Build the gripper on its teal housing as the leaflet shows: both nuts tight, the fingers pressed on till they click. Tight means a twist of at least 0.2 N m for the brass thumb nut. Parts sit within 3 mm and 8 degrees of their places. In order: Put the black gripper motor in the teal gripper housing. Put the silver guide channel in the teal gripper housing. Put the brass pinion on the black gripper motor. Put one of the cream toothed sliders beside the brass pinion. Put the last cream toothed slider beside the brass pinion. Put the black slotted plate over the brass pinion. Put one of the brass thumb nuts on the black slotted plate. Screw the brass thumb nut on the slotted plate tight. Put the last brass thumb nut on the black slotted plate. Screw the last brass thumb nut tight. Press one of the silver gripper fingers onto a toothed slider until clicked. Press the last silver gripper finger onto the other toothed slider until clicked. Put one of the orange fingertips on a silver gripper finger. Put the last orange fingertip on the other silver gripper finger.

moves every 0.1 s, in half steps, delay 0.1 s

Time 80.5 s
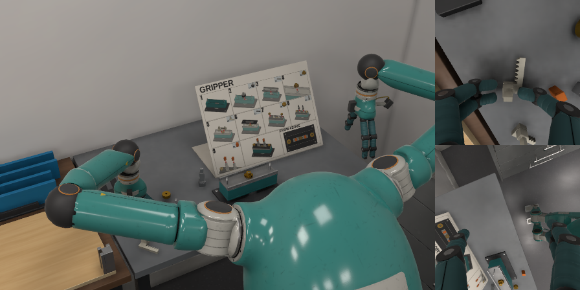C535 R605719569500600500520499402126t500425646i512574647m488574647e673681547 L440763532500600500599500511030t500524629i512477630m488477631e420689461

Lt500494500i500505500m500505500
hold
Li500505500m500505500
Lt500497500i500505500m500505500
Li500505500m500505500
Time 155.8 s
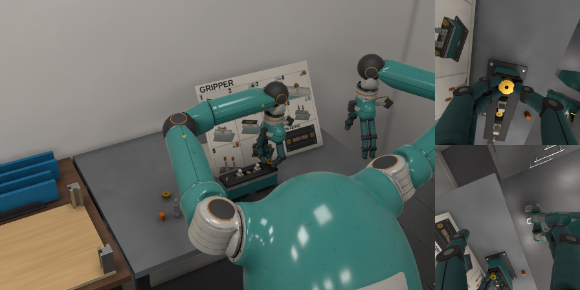C535 R605719569500600500520500402126t500425646i512574647m488574647e673681547 L541741573500600499561500421017t500518645i512483646m488485646e476691538

Li500496500m500497500
Lt500502500i500497500m500497500
Lt500502499
hold
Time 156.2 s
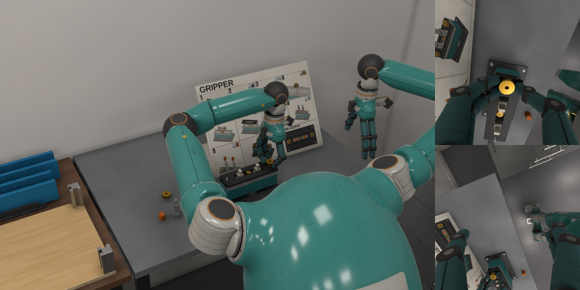C535 R605719569500600500520499402126t500425646i512574647m488574647e673681547 L541741573500600499560500420024t500521645i512479646m488481647e476691539

Lt500500499
Lt500499500
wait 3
L500482500t500505500i500495500m500494500
L498458498500496500500t500507501i500492500m500492500
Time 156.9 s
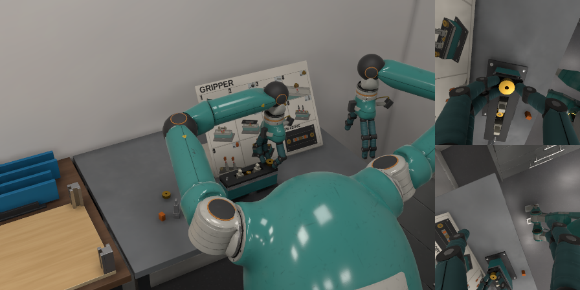C535 R605719569500600500520499402126t500425646i512574647m488574647e673681547 L541741573500600499560500420025t500521645i512479646m488480646e476691539

L486430498500478500500i500494500
L468420495500458500500t500504501
L436448489500432500500t500502500m500498500
L404488482500410500500
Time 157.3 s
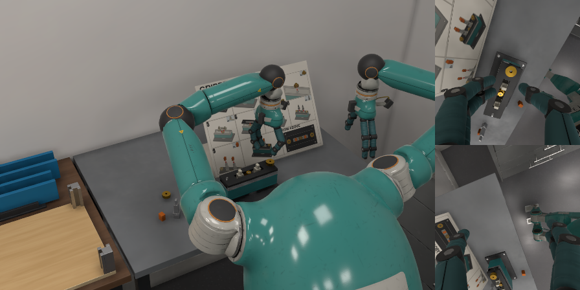C535 R605719569500600500520500402126t500425646i512574647m488574647e673681547 L536726572500600499577500436038t500528646i512472646m488473647e475684536

L390518480500400500500
L390530480500398500500e407506446
L394534480500400500500e413504440
L394534480500400500500e421508438
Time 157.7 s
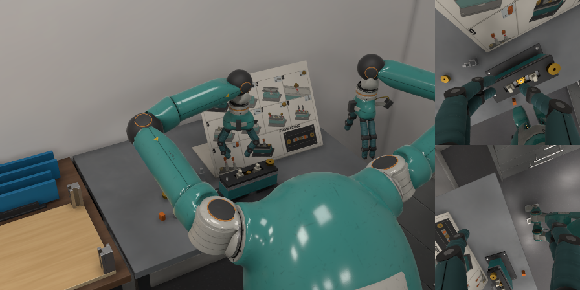C535 R605719569500600499520499402126t500425646i512574647m488574647e673681547 L513730567501600500600499506039t500529645i512472646m488472647e455684527

L392534480500400502500e427510434
L392536480500398502500e434508431
L394534480500398500500e442504429
L394534480500400500500
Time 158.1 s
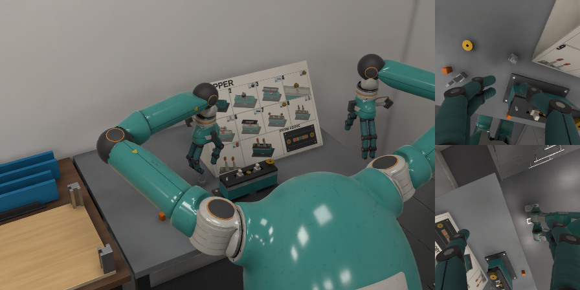C535 R605719569500600500520500402126t500425646i512574647m488574647e673681547 L490738563500600501568499573039t500529645i512472646m488472647e439686512

L396536482500402502500
L400538482500406502500
L418542484500430500500
L440542489500458502500
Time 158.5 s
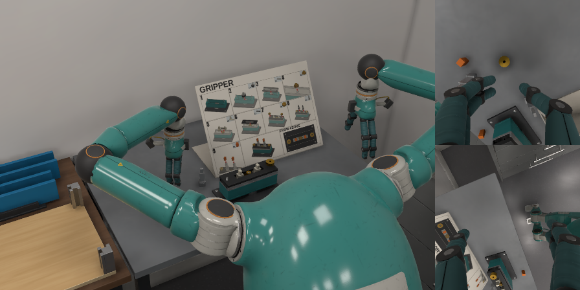C535 R605719569500600499520500402126t500425646i512574647m488574647e673681547 L467746559500600500503500600039t500529645i512472646m488472647e429688497

L468530495500482502500
L488518498
L498508500500500500500
hold
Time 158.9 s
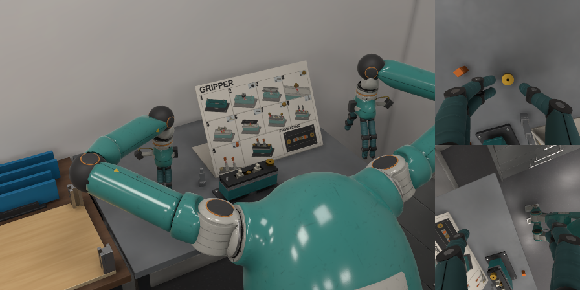C535 R605719569500600500520499402126t500425646i512574647m488574647e673681547 L461752557500600500491500600039t500529645i512472646m488472647e426690492

hold
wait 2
L502512502
L502526502500500498500
L502536502
